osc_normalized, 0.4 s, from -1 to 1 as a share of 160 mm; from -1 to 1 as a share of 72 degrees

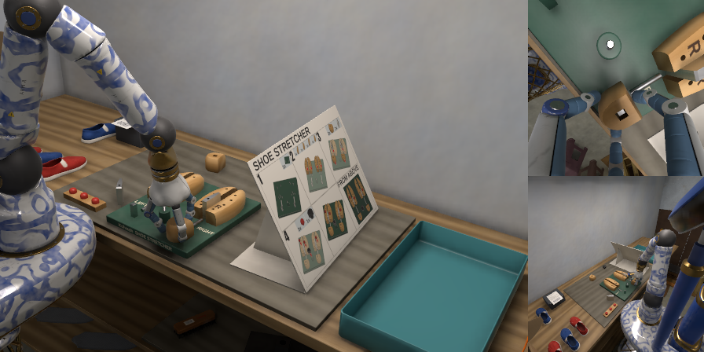R 301 -220 60, 17 1 -99, 48 -87 8, 53, tips 0 -33 147, 30 18 147, -31 18 146. Base. Camera -500 -1003 754, 74 50 -45, 57 -82 3

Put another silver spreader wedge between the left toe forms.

[0.000, 0.000, 0.000, 0.000, 0.000, 0.000, 0.10, 0.000, -0.040, 0.000, 0.024, 0.015, 0.000, -0.014, 0.008, -0.001, 0.000, 0.000, 0.000]
